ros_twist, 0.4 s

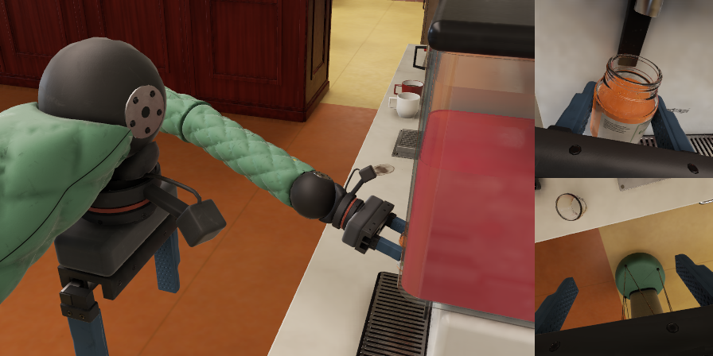R 726 11 387, 0 0 -100, 0 -100 0, 110. L 951 519 170, 95 -20 -23, -21 -98 0, 58. Camera 961 -311 738, -29 83 -48, 95 32 0

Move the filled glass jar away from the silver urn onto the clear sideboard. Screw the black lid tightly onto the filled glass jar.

right_twist: {linear: {x: -0.001, y: -0.001, z: 0.001}, angular: {x: 0.00, y: 0.00, z: 0.00}}
right_gripper: {position: 0.110}
left_twist: {linear: {x: -0.136, y: -0.001, z: -0.041}, angular: {x: 0.00, y: 0.00, z: 0.00}}
left_gripper: {position: 0.048}
